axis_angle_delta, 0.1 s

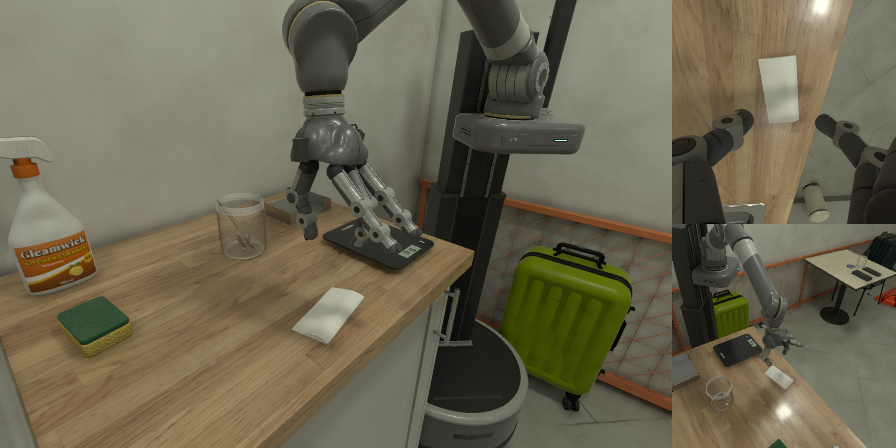R 526 -509 143, 11 8 -99, 63 76 13, 68, tips 0 -46 176, 30 125 157, 0 45 178, -30 122 159. Camera 1021 -540 382, -91 7 -41, 6 100 3

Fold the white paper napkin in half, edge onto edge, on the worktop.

position: -0.1 1.1 1.8; rotation: -0.80 0.60 -0.01 4.7; gripper: 11.8; thumb: 0.0 -2.9 0.0; index: 0.0 0.0 0.0; middle: 0.0 2.8 0.0; ring: 0.0 0.3 -0.3
